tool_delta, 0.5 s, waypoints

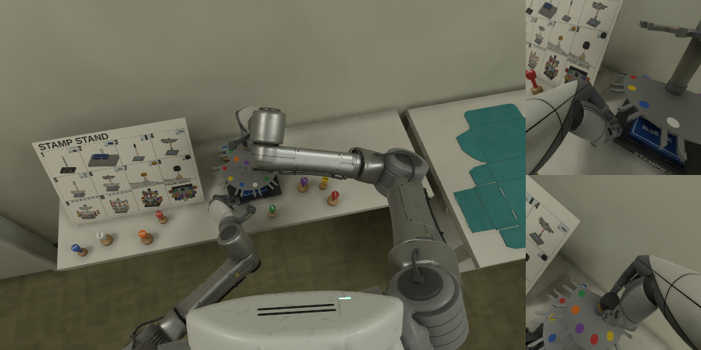R -44 906 564, -1 100 -1, -35 0 94, 16, tips 15 28 134, 17 73 135, 7 47 70, -11 45 62. L -92 1112 462, 34 76 56, 86 0 -51, 0, tips 18 -45 133, 18 -55 135, 7 -49 68, -11 -46 60. Base. Camera 1144, 0 90 44, 100 0 0

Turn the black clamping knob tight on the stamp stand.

R501501500499498532485t501520494i504478493m500501497r499502498 L494498506500499500500t502480492i504522490m500500500r500501501 B500501500
